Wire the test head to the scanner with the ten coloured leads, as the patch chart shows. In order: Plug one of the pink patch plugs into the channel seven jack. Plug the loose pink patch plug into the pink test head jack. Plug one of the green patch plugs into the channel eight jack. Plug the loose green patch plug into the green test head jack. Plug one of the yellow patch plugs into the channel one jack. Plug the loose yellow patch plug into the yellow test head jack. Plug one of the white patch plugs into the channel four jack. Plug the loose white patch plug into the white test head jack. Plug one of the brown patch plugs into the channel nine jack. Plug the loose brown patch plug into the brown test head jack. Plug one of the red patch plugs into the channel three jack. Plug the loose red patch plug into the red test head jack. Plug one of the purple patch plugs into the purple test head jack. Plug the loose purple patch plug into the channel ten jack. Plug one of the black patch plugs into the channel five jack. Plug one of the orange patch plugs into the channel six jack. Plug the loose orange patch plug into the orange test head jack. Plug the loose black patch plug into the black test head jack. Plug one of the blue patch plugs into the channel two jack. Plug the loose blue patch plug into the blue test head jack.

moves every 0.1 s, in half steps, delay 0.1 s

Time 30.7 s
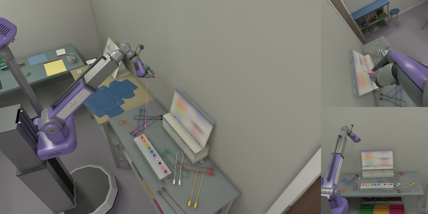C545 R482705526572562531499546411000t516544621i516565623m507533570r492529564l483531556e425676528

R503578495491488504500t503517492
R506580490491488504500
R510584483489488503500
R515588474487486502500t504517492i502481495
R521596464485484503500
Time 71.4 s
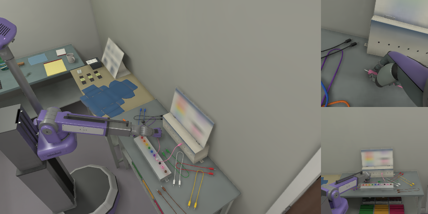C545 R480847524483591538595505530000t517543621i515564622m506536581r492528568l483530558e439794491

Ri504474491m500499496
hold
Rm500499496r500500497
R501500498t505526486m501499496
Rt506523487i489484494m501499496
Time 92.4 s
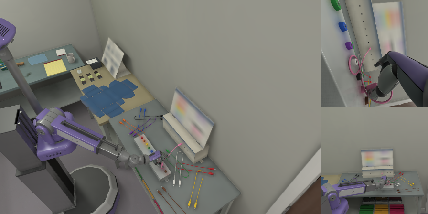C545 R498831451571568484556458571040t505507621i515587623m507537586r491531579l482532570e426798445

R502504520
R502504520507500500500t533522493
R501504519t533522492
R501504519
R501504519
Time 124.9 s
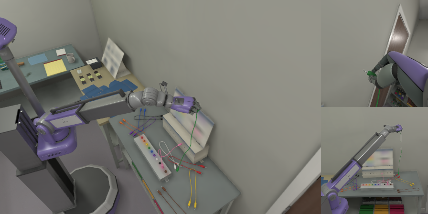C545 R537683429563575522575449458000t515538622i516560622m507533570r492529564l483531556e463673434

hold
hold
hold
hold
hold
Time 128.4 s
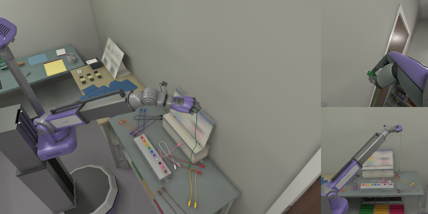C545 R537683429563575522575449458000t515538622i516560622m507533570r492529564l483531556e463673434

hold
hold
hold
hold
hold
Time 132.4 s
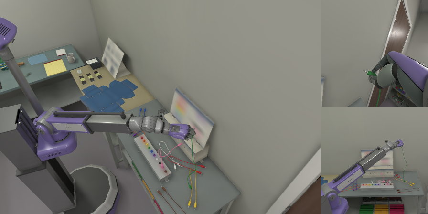C545 R534723424563575522575449458000t515538622i516560622m507533570r492529564l483531556e458709430

R497502501
hold
hold
hold
hold
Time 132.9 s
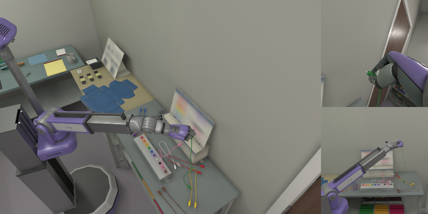C545 R534724424563575522575449458000t515538622i516560622m507533570r492529564l483531556e458710430

hold
hold
R497508505501498503500
R496520511502500504500
R492542521505500507500
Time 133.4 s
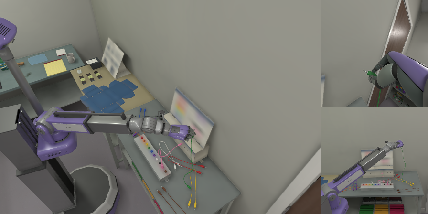C545 R534726425562575522576450458000t515538622i516560622m507533570r492529564l483531556e458710430

R490560529507502511500
R487582539513502517500
R486594545516506521500
R484602548517508522500
R484604551518510524500t501515494i502484495l500500501
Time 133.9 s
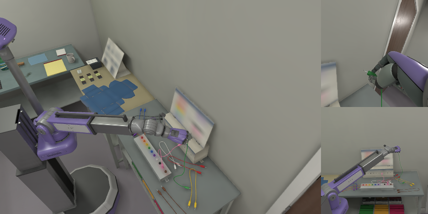C545 R531742432554579527579462453000t515538622i516560622m507533570r492529564l483531556e458720436

R485604549517514526500t502518493i503481494
R485602549517516526500t502520491i504479492
R484604551514518527500t502523490i504476491
R484602551514520527500t503526488i504474489
R484602551513522526500t505527487i502473489
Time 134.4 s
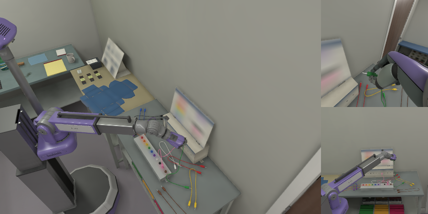C545 R527769445541585534578487439000t514538622i520558622m507532570r492529564l483531556e459736448

R483604550511522525500t507527487
R484602548508522523500t508527487i505474489
R485602549506522522500
R483604553503522523500
R484604551500520521500t507529486
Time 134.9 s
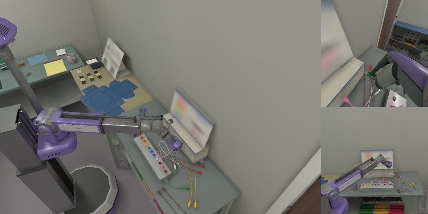C545 R523796458530589535565508425000t514537623i516558621m507533570r492529564l483531556e463752463

R488606553499516518500
R494604550500512516500
R504590541499508513500
R511576532498506511500
R515552522
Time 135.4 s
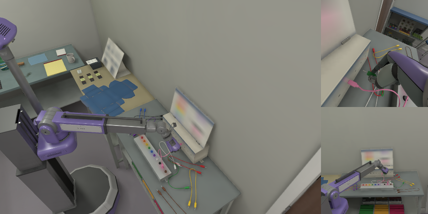C545 R521823471521593532552517417000t516537623i516558621m507533570r492529564l483531556e468770477

R514530512t503522491i503482494
R507510504t502514494i502490497
hold
hold
hold
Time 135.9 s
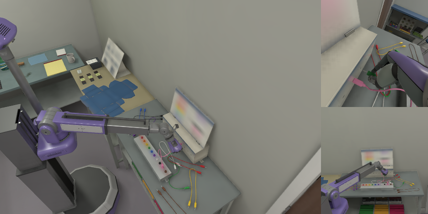C545 R524831474519593531551518416000t516537623i517558622m507533570r492529564l483531556e473777480

hold
R498498499
hold
R503498499498500503500
R509498501496500507500
R513496501496500507500
R511498502
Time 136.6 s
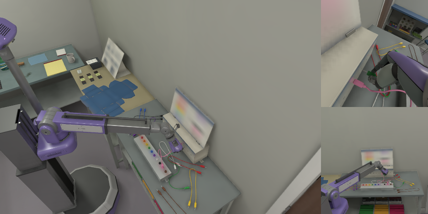C545 R525831474516594530550518416000t516537623i517558622m507533570r492529564l483531556e475776481

R507498504
R506498506
R506498506
R509498505
R507498504
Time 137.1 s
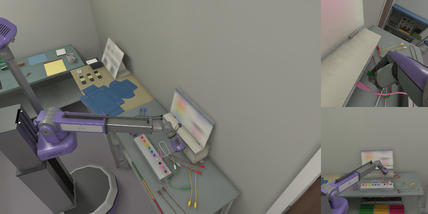C545 R528831475515595529550518415000t516537623i517558622m507533570r492529564l483531556e478776482

R509496505t502517493i501487496
R496498500t504520492i502484495
hold
hold
hold
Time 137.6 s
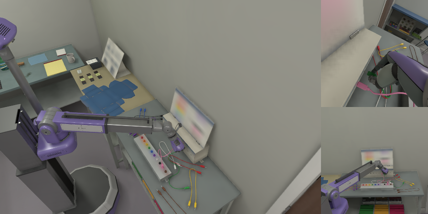C545 R528831475515595529550518415000t515537623i516558622m507533570r492529564l483531556e478776482

hold
hold
R503498502t504523490i504481493
R508498507t505528486i505476490
R510498510t505531484i503471487
R511498513t505531482i501465482
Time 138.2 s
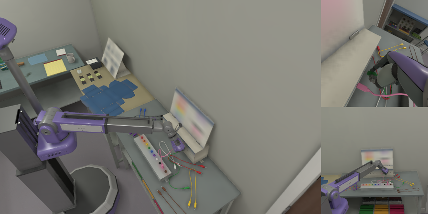C545 R528831475515595529550518415000t516540622i522560622m507533570r492529564l483531556e479776482

R507500508t509534480i507462481
hold
R503500506500498500500t511533480
hold
hold
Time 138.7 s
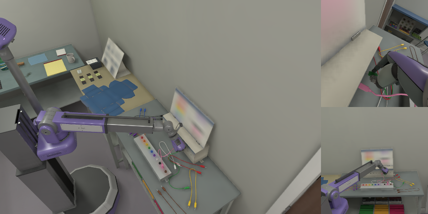C545 R529830476515595529550518415000t512540622i516560622m507533570r492529564l483531556e480776483

hold
R507500508t511534479i508461480
R507500511
R509500512
R511500513
hold
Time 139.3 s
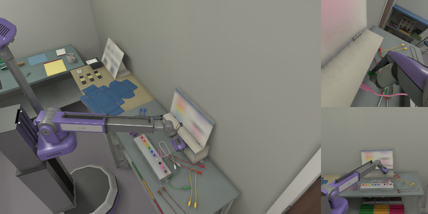C545 R530830476514595529550518415000t514540622i516560622m507533570r492529564l483531556e481776484

R510500510
R511500509
Rt508536477i508462480
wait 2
R509500512
R507500516t509537476i508461479
R507500520
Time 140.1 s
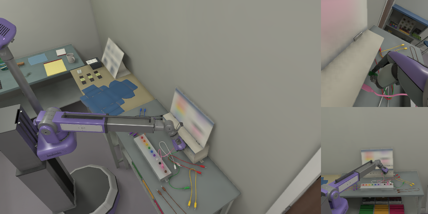C545 R530830477514595528550518415000t511541621i516561622m507533570r492529564l483531556e481776484

hold
hold
R508498514501498498500
R509500512
R510500510
hold
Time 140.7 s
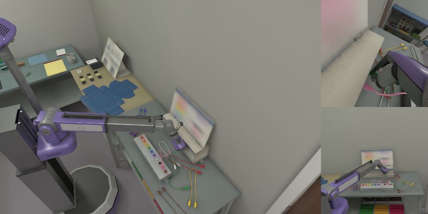C545 R530830477515595528549518415000t510543620i516563622m507533570r492529564l483531556e481776485

R509500512
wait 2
R508500514
R507500516
R505500519
R507500520
hold
Rt511532479i509456478
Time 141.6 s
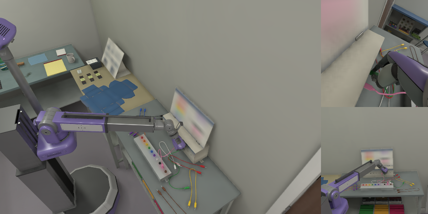C545 R530830478515595528549518415000t510545620i515564623m507533570r492529564l483531556e481776486

R509500512
R510500510
hold
hold
R508500514
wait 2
R510502515
R509504517
hold
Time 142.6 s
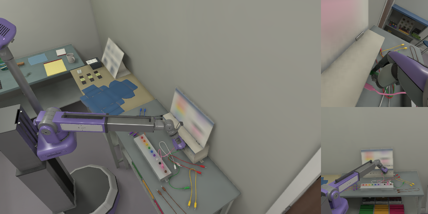C545 R530830478515595528549518415000t510545619i515565623m507533570r492529564l483531556e481776486

R509504517
R509504517
R511504518
R512502519
R515502518
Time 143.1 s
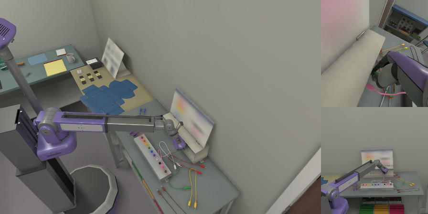C545 R531831478515595528549517415000t509545619i515565623m507533570r492529564l483531556e482776486

hold
hold
hold
R508504514t507517492i504476493r500500499
R506504510t501500500i500499500r500500499
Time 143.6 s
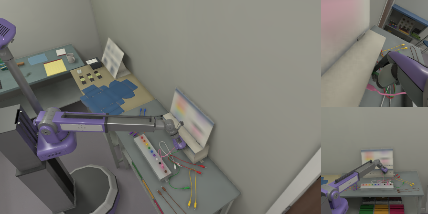C545 R531831479515595528549518415000t508545619i515565623m506533570r492529564l483531556e482776486

R503504506t500499500i500501500r499500500
R501504503r499500500
Rt500499500i500499500r500500499
Ri500499500r500500499
R495500497501500498500t500497500i500502500
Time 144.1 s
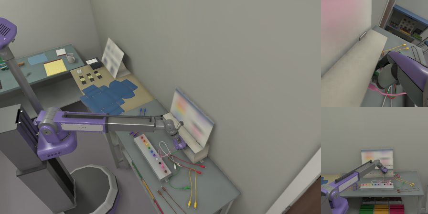C545 R531831479515595529550518416000t508543619i515568623m507533570r492529564l483531556e482777486

R490500494503500495500
R482500487507500488500i500503500
R479500481509502484500t502496501i500501500m500500503r500500503l500500502
R476502477510502483500t505492502i500499500m500502511r500501507l500500508
R477502480510502483500t505492502i500498500m500501508r500501505l500500506
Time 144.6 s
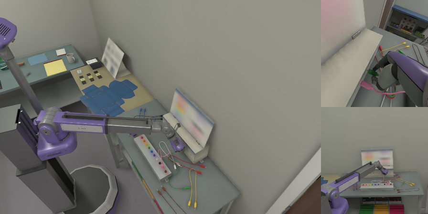C545 R528832477522592533551517416000t509539620i515570623m507533571r492529566l483531557e476778483

R481500484509500484500t504494502i500498500m500500508r499502509l500501509
R487500490506500490500t503497501i500497500m500501506
R492500493r499501506
Rt501499500i500497500m499503505r500501503l500501502
Rl500501502
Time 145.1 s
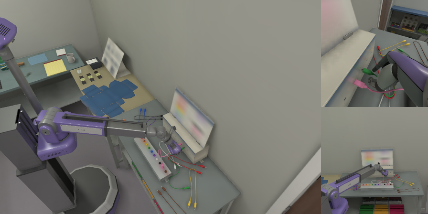C545 R525832474531587538553517417004t515531622i515566623m507534583r491531577l482531568e468781477

Rl500501503
Rm500501501
R500496500500502500500t500504500i500497500m500500501
R500492500t501505500i501495499
R498492499501502503500
Rt500504500i500497499
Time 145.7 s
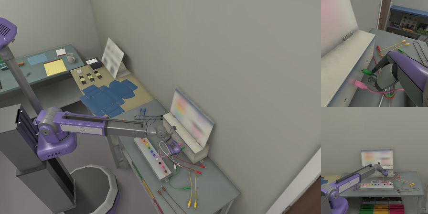C545 R526832474531587537552517416000t515534622i516561622m506536587r492532578l482532570e468781478

R498496499500502500500t500504500i500503501
Rt499504500i499504501
Rt500504500
Rt500505500i500499500
Ri501496499
Rt500500499i501495499
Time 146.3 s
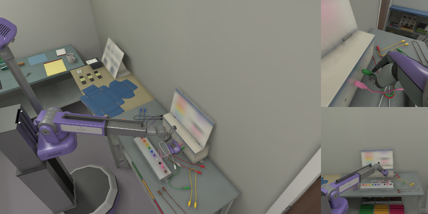C545 R526831474531588537551518416000t515539623i516564622m506536587r492532578l482532570e468780478

Rt500500499
Rt500504498i499506501
Rt501512496i500498500m500499497r500499497l501500499
Rt502516494i501493498m501498496r500499496l501499496
R500498500t502517493i502488497m501498496r500499496l502499496
Rt501513495i501493498m501498496r500499496l502499496
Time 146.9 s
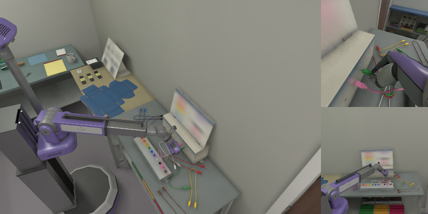C545 R525831474531588537551518416000t515542621i516561622m506536586r492531577l482532568e468780478

R503498502t501514494i501493498m500498496r500499496l501499496
R507498504t502517492i502489497m500498496r500499496l501499496
R509498505t503520491i502486496m500498496r500499496l501499496
R509498508t504522489i503483494m500498496r500499496l501500497
R511498509t505524487i504480493m500498496r500499496l500500497
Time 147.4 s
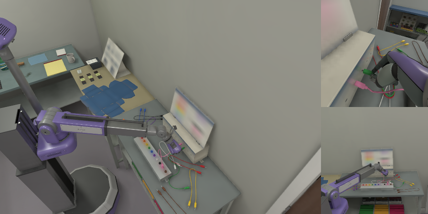C545 R526831474531588537551518416000t514543621i516560622m506536583r492530572l484530562e469780478

R513500510t505527485i504477491r500499496
R515500511m501499496r500499496l500500498
Rr500500496l500501499
Rm501499496l500501499
hold
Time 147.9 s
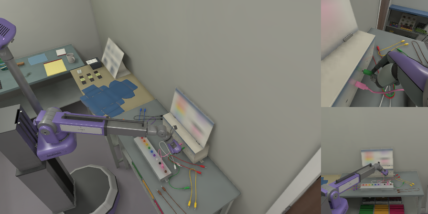C545 R526831474531588537550518415000t512543621i517561622m506537581r492528566l483531557e470780479

Rm500499496r500500497
R512500511
Rm500499496
R511500513
R510500515
R510498515t507525486m500499497
R510498515
R510500515
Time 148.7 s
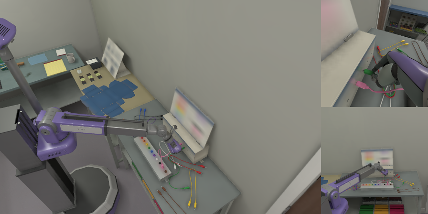C545 R526831475531588536550518415000t512545620i517563622m507537577r492528564l483531556e470780479

R510500515
R510500515m500498498
R510500515
hold
hold
